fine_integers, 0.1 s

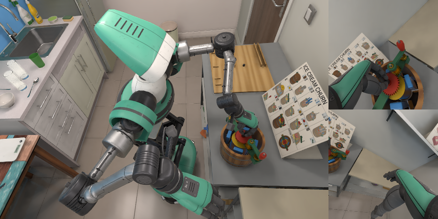R 346 -414 431, 0 0 -100, 100 -1 0, 96, tips 15 -12 123, 21 106 124, 4 106 125, -13 107 122, -28 104 102. L 482 -39 197, -1 -1 -100, -99 -11 1, 2, tips 15 -39 124, 23 -56 126, 6 -56 126, -10 -41 66, -21 -39 60. Base. Camera 368 -541 1004, -29 53 -80, 94 32 -13
34605,-41414,43094,22306,22113,38,9600,1496,-1206,12305,2110,10566,12423,395,10634,12532,-1254,10670,12162,-2815,10436,10222,48168,-3939,19740,23279,-20937,-16,232,1474,-3878,12380,2331,-5585,12559,616,-5634,12580,-969,-4056,6647,-2112,-3902,5965,0,0,0

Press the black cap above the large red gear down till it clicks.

34787,-41408,43043,22314,22123,20,9600,1492,-1200,12307,2112,10562,12425,393,10631,12533,-1256,10666,12164,-2816,10434,10224,48138,-3939,18366,23183,-20850,-368,566,1442,-3576,12479,2392,-5571,12545,620,-5603,12607,-973,-4011,6618,-2070,-3889,5915,4,-10,-1
